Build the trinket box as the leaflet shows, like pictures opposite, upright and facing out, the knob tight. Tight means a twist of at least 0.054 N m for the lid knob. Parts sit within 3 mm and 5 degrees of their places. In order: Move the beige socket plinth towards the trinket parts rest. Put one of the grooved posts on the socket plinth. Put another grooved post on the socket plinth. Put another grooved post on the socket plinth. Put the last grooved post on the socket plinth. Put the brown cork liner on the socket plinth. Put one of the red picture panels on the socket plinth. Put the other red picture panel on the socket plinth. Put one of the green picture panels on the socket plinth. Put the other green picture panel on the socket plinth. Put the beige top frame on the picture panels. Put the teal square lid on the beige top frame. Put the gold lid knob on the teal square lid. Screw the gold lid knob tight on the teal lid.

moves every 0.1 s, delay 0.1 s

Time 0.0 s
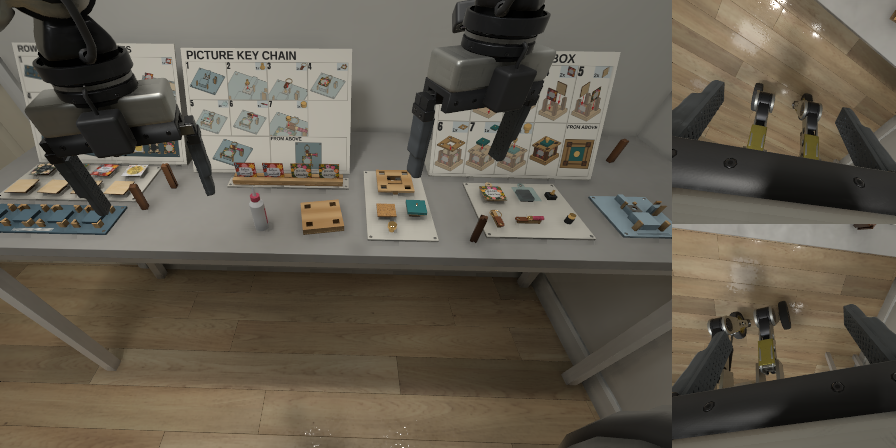C545 R540557331500600500595500532110e597487290 L447563321500600500595500531110e399518268 E482545

hold
B500500498
B501500494
B503500487
B505500480
B506500473
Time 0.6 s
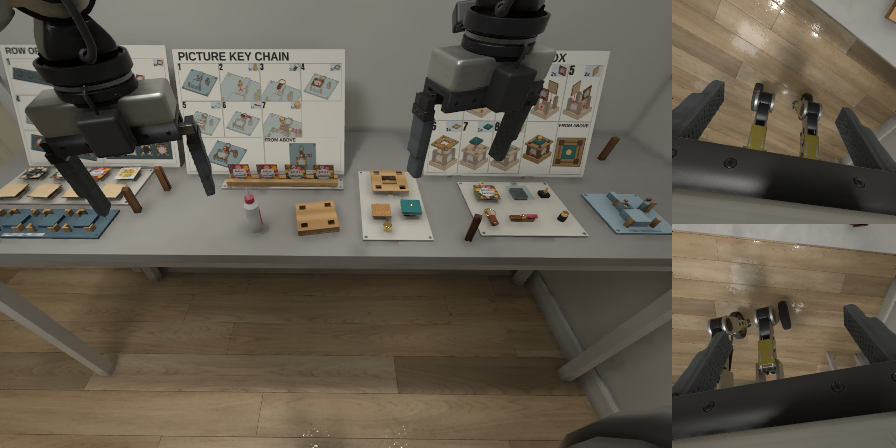C545 R540556331500600500595500532110e597487290 L447563321500600500595500531110e399518268 E482545

R501500500 B507500467
L501500500 B508500462
B509499456
B510499450
B511499445
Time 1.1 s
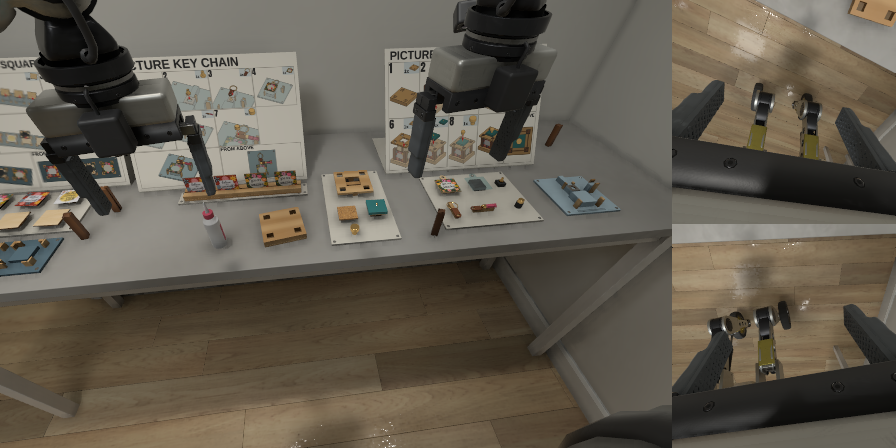C545 R540556331500600500595500532110e597487289 L447563321500600500595500531110e399518268 E482545

B513500440
L500500501 B514500436
B514499432
R501500500 L501500500 B515498428
B516499424
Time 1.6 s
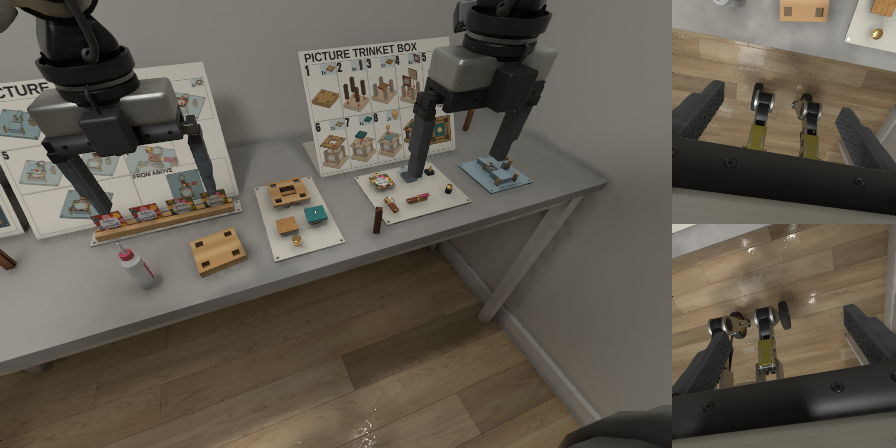C545 R540556331500600500595500531110e596487291 L447563321500600500595500531110e398518264 E482545

B516499422
B516499420
B517499418
B518499417
B518498416
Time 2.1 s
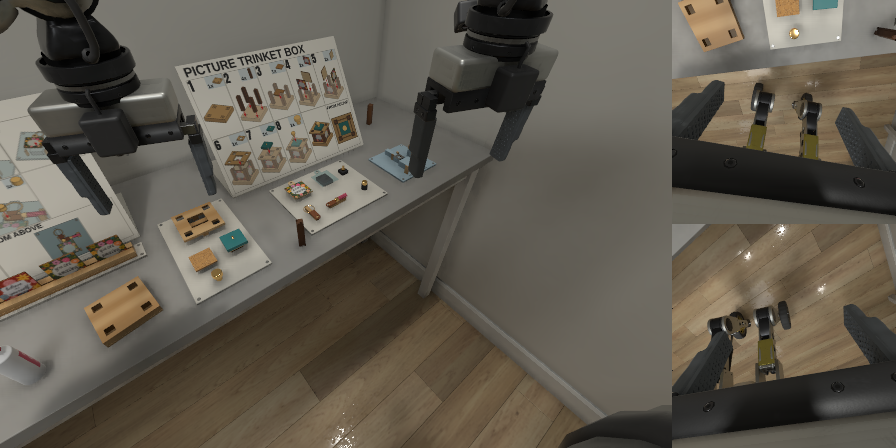C545 R540556331500600500595500532110e597487289 L447563321500600500595500531110e399518268 E482545

B517498416
B517499416
R500500499 B517499418
B517499419
B517499421
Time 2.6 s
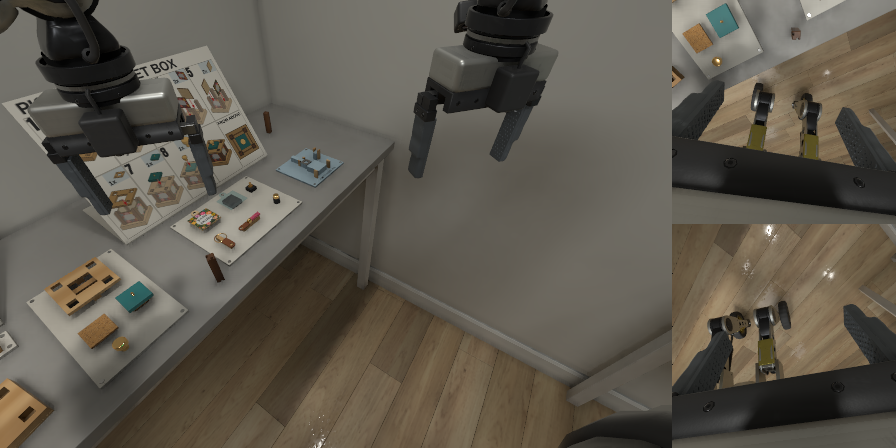C545 R540556331500600500595500532110e597487289 L447563321500600500595500531110e400518268 E482545

B516499423
B515499426
B515499429
B514499433
B513499438
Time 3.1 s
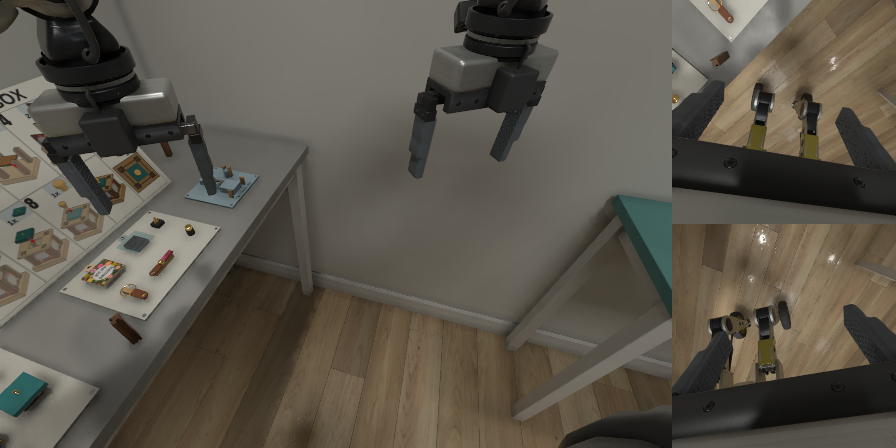C545 R540557331500600500595500532110e597487289 L447563321500600500595500531110e399518268 E482545

B512499442
B511499447
B510500452
B509500458
R499500500 L499500499 B508500464
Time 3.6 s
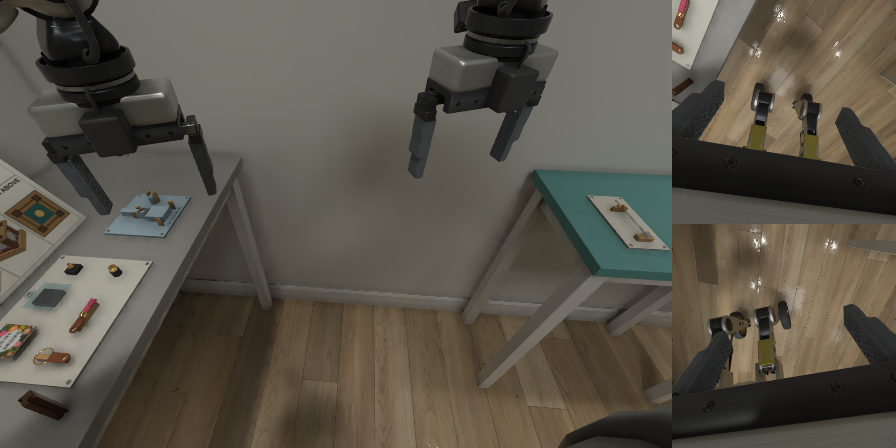C545 R540557331500600500595500532110e596487290 L447563321500600500595500531110e399518266 E482545

B506500470
B505500477
B503500483
R499500500 L499500500 B502500489
hold
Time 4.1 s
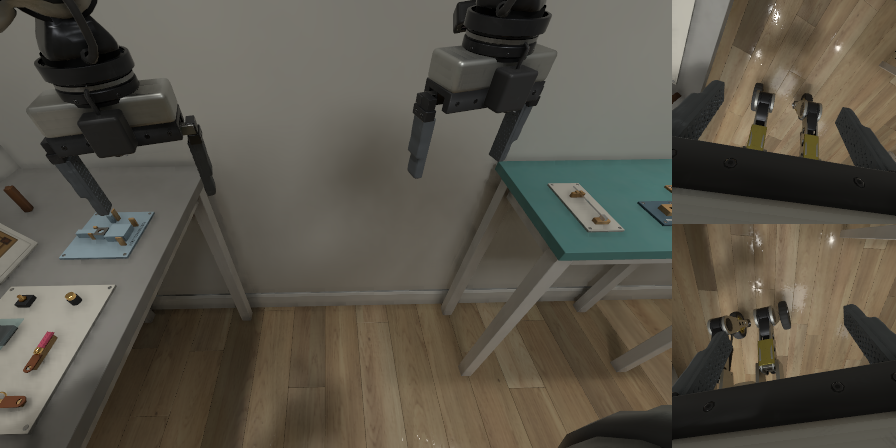C545 R540557331500600500595500532110e597487290 L447563321500600500595500531110e399518267 E482545

B501500504
B503500511
B506500518
B508500526
R499500501 L499500500 B509500533
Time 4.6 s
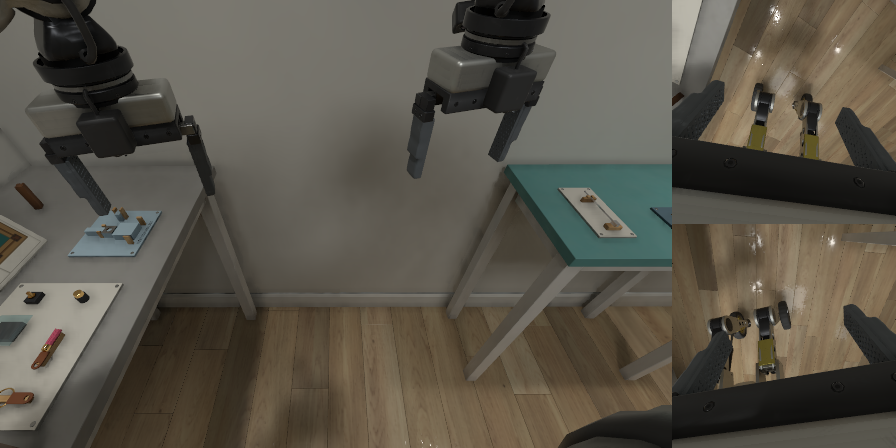C545 R540557331500600500595500532110e597487290 L447563321500600500595500531110e399518268 E482545

B511500540
B513501547
B515501553
L499501500 B516501558
R499500500 B517501563
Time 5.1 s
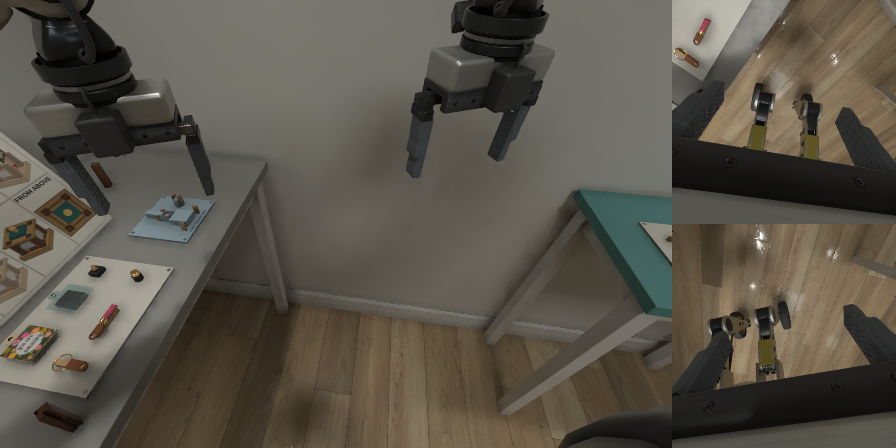C545 R540557331500600500595500532110e598487287 L447563321500600500595500531110e400518269 E482545

B519501568
L499500500 B520501573
B521501576
B522502578
B522502580
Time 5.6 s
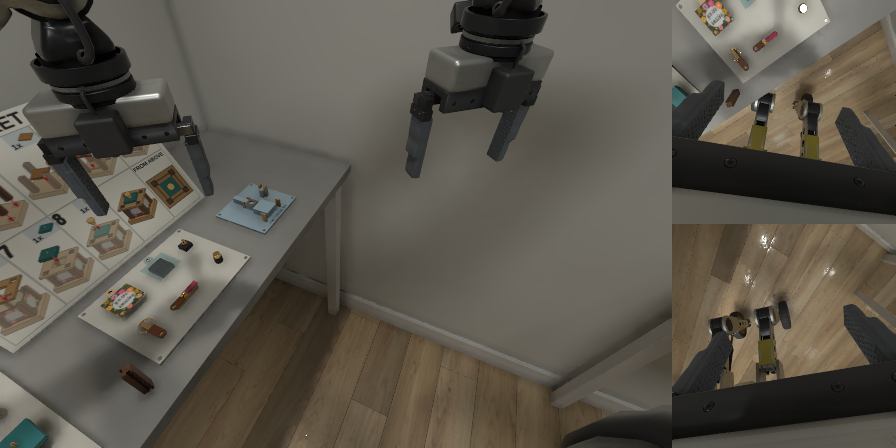C545 R539557331500600500595500532110e599487286 L447563320500600500595500531110e401518270 E482545

B522502582
B523502583
L500500499 B523502583
B523501582
B522501580
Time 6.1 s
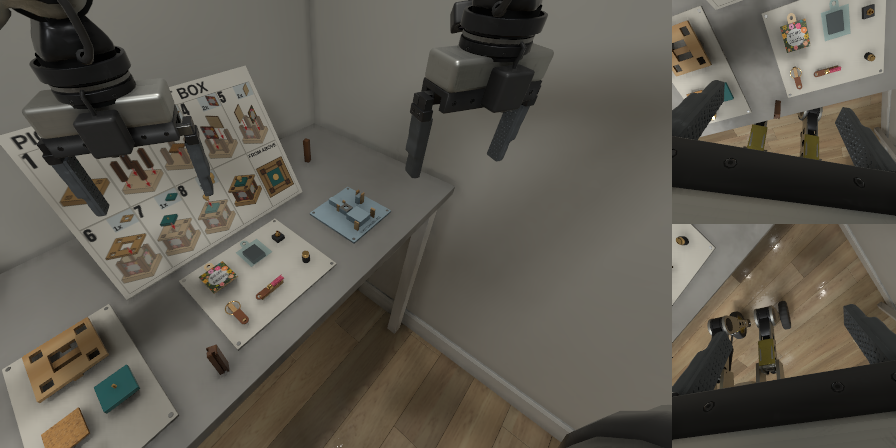C545 R539557331500600500595500532110e596487290 L447563320500600500595500531110e399518267 E482545

B521502578
B521502575
B520501572
B519501568
B517501563
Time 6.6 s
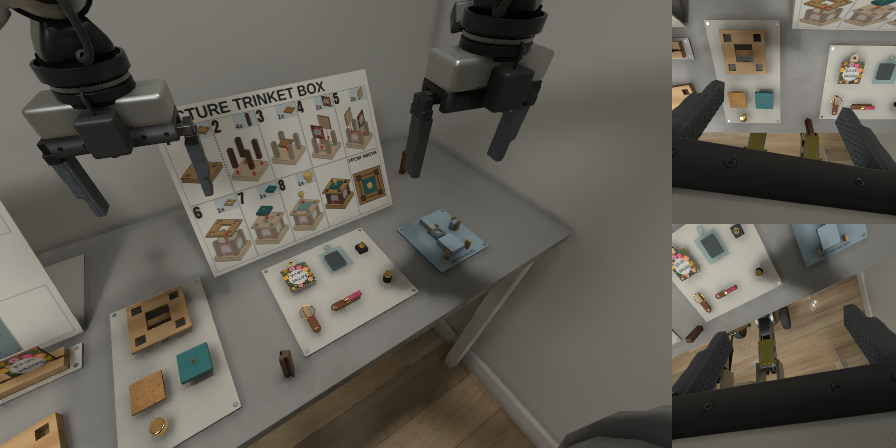C545 R539557331500600500595500532110e599487286 L447563320500600500595500531110e400518269 E482545

B516501558
B514501552
B512501546
L501499500 B511500539
B509500532
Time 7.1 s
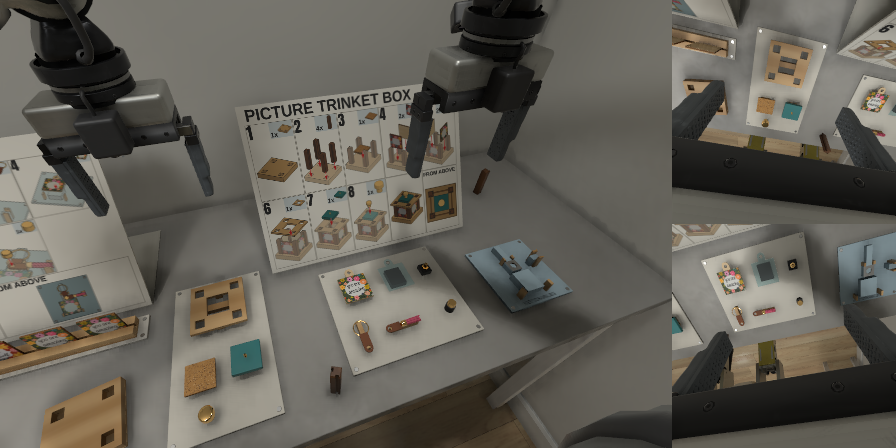C545 R539557331500600500595500532110e597487290 L447563320500600500595500531110e399518268 E482545

R501500500 L501500501 B507500525
B505500518
R501500499 L501500500 B503500510
R502500500
R501500500
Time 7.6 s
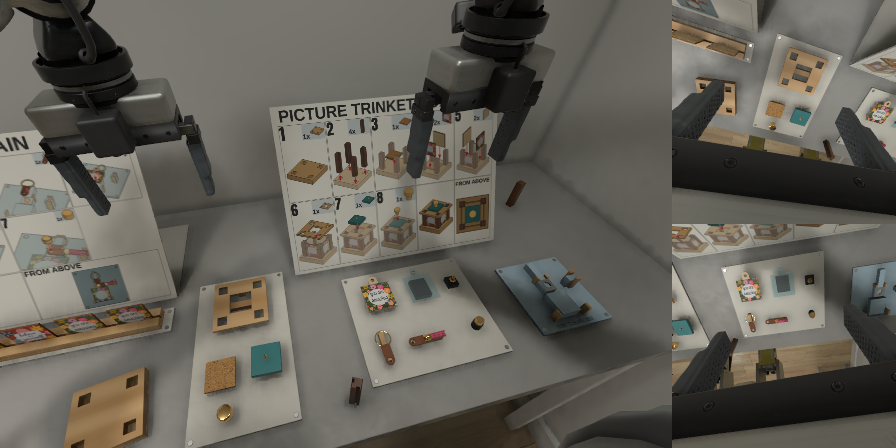C545 R540557331500600500595500532110e597487290 L447563321500600500595500531110e399518268 E482545

hold
hold
hold
E514502
E541505
E575509
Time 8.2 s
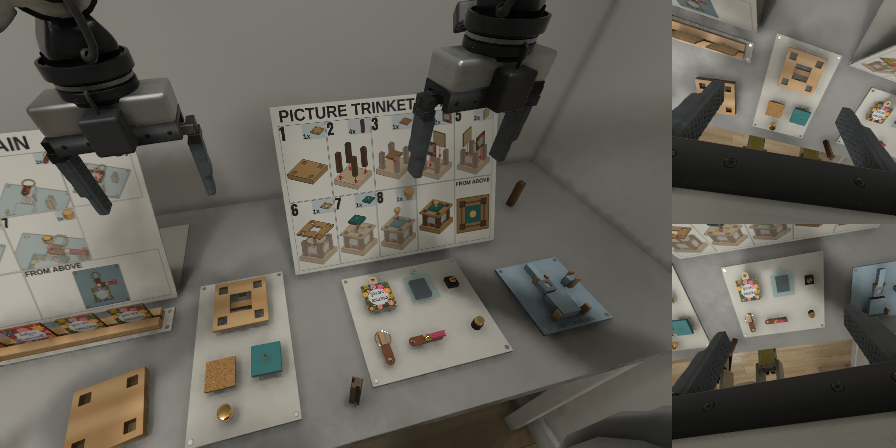C545 R541557331500600500595500530110e597487289 L448563321500600500595500530110e400518269 E483545

E604513
E619515
E617514
E597512
E563508
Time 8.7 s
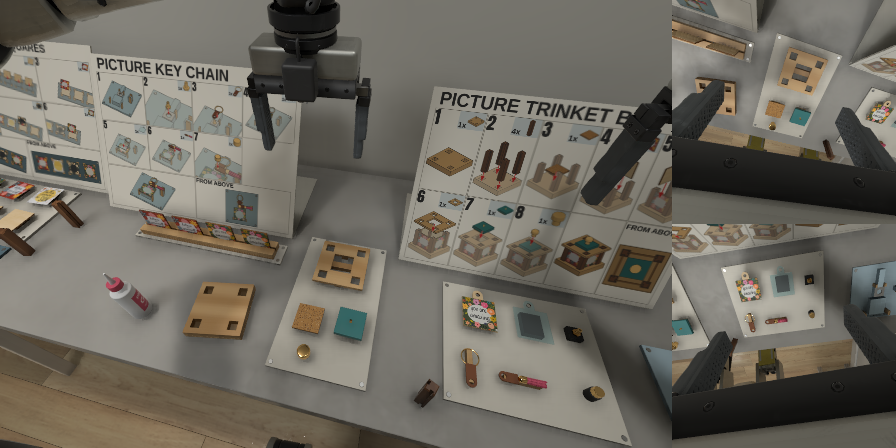C548 R586555299500600500598500479110e614486235 L501561337500600500598500479110e432516315 E512548

hold
hold
hold
hold
hold
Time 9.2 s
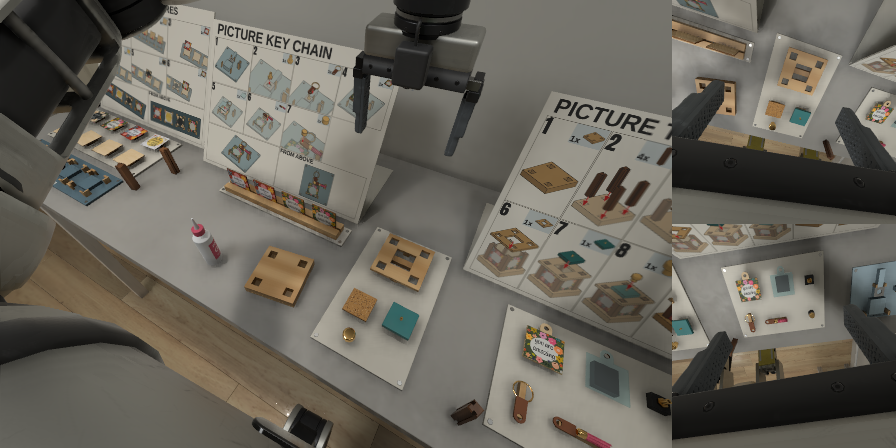C550 R599555280500600500591500459110e612485210 L524561335500600500591500458110e453516329 E525550

hold
L494497498
L486495495
L473497491500499500500
L462503488500498500500
L455507486
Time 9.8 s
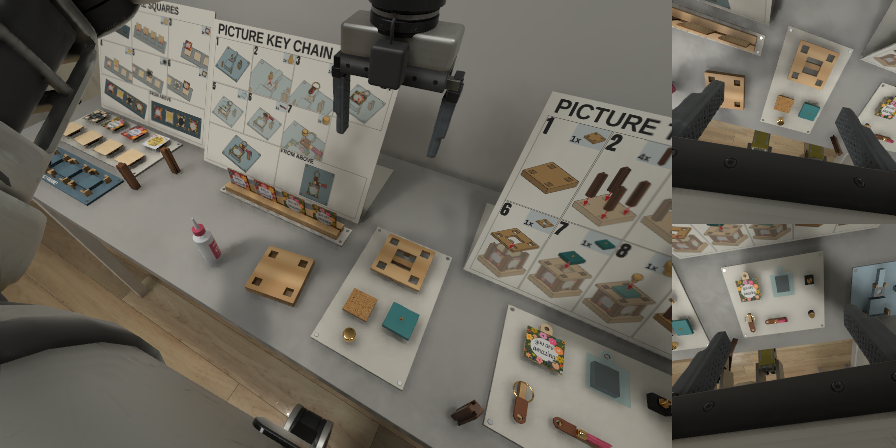C550 R599555280500600500591500459110e612485210 L515560332500600500591500459110e446516328 E525550

L453511485499499500500
L453515485499498500500
L454520485
L458527486500498501500
L464534488
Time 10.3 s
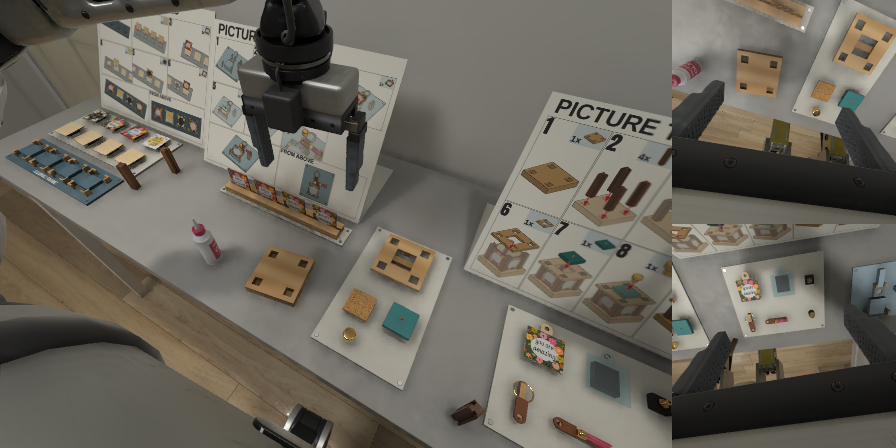C550 R599555280500600500591500459110e613485210 L490568324500600500592500462110e421522322 E525550

L474541492499499500500e472515484
L482547494499498500500
L489550496
L494550498500499500500
L498547500500498500500
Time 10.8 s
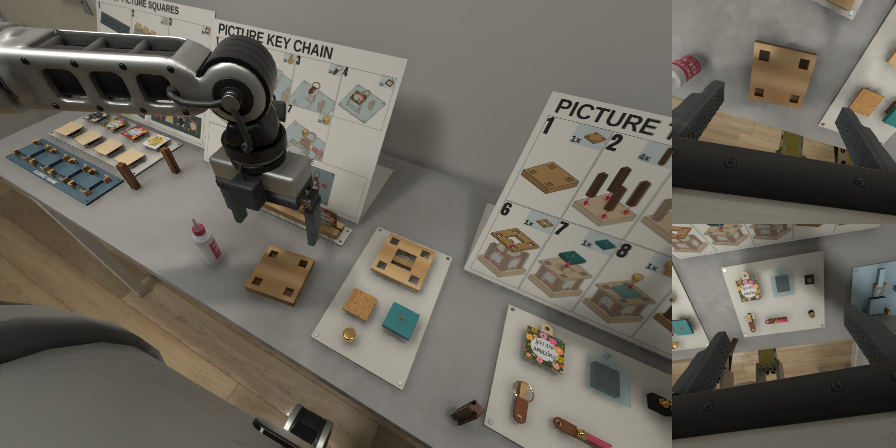C550 R599555280500600500591500459110e612485210 L479593320500600500594500465110e407531315 E525550

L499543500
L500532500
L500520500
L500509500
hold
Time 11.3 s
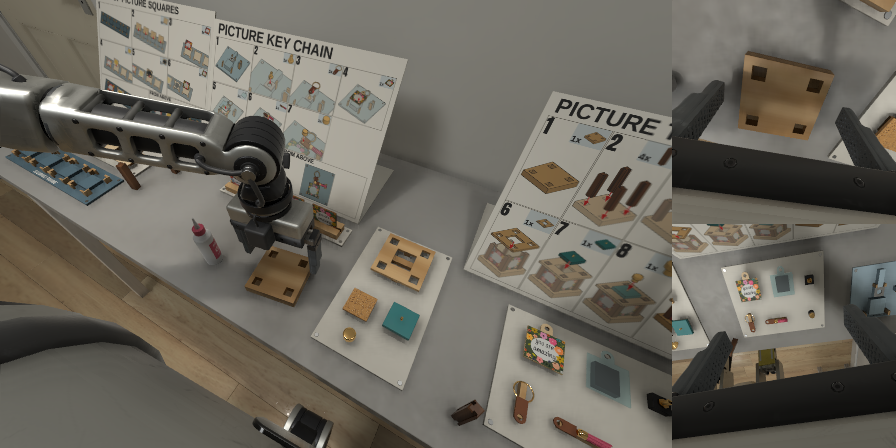C550 R599555280500600500591500459110e612485210 L479610320500600499594500466110e409538316 E525550

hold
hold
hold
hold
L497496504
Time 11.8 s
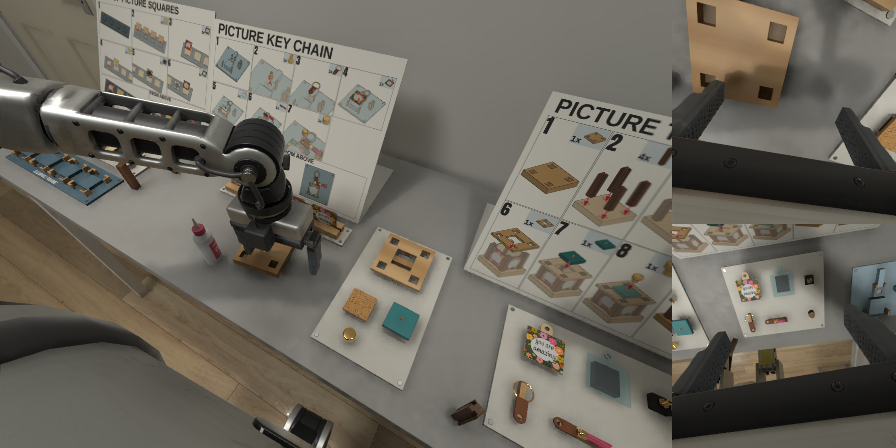C550 R599555280500600500591500459110e612485210 L479610320500600500594500466110e409538315 E525550

L492494509
L484499518
L478508525
L482516520e492497494
L490519512501500500500e498502498
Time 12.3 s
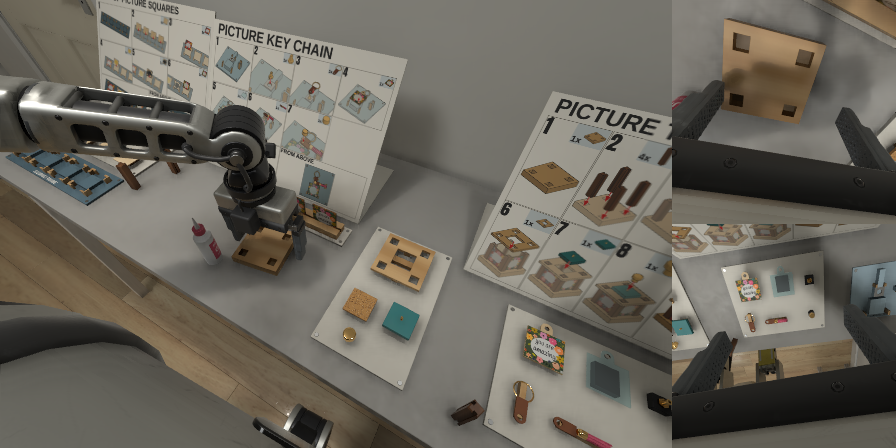C550 R599555280500600500591500459110e613485210 L471612328500600499594500466110e404537312 E525550

L496516506e501505500
L499513501e501503501
L500507500
hold
L500500499
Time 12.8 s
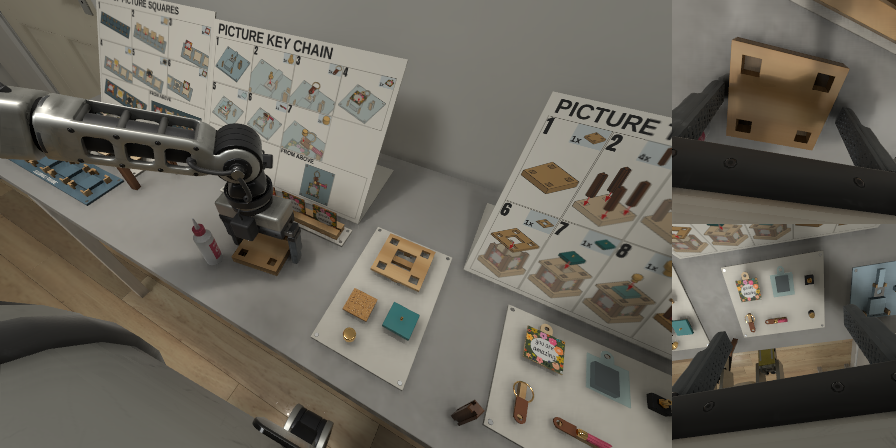C550 R599555280500600500591500459110e612485210 L470618330500600500594500466110e404538312 E525550

hold
L499500500
L499500502
L498500504
L498500503
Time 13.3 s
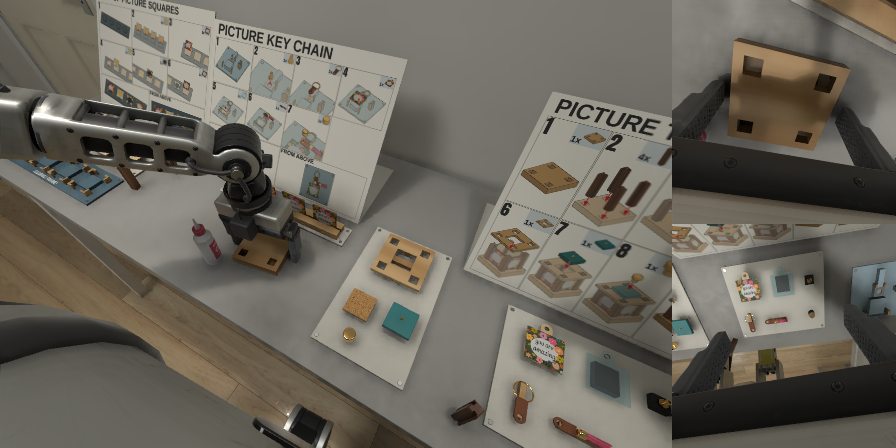C550 R599555280500600500591500459110e612485210 L469618331500600500594500466110e404538312 E525550

hold
hold
hold
L500500500500500500475
hold
hold
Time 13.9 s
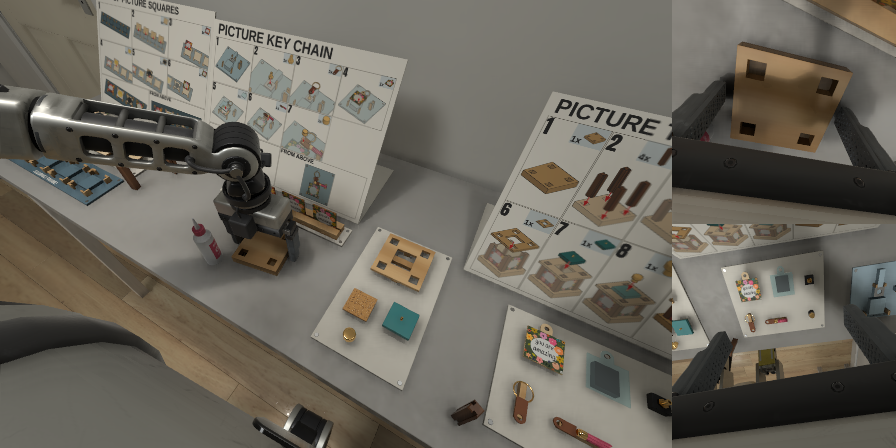C550 R599555280500600500591500459110e612485210 L469618331500600500594500466089e404538312 E525550

hold
L501496500500501500500
L502488499500501500493
L511485494500503500504
L526488484500506500500
L536494478500508500500
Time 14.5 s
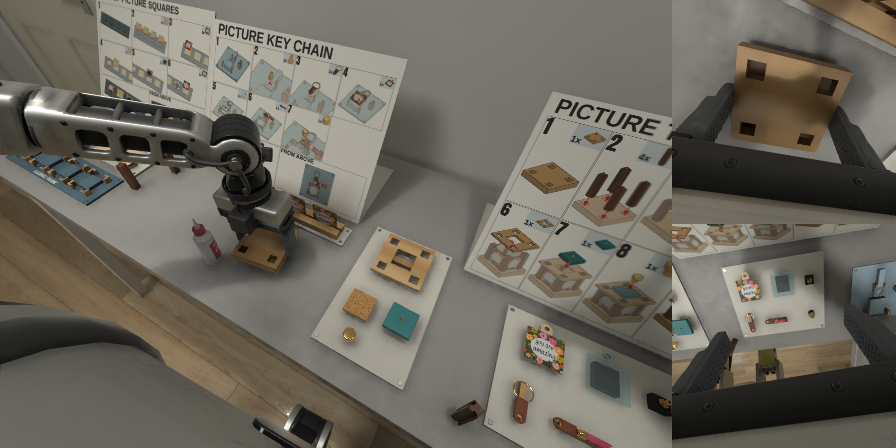C550 R599555280500600500591500459110e613485210 L472614329500600500593500463089e407538314 E525550

L538500476499509500500
L530505481499507500500
L516511490500504500500
L506513496500502500500
L501510499
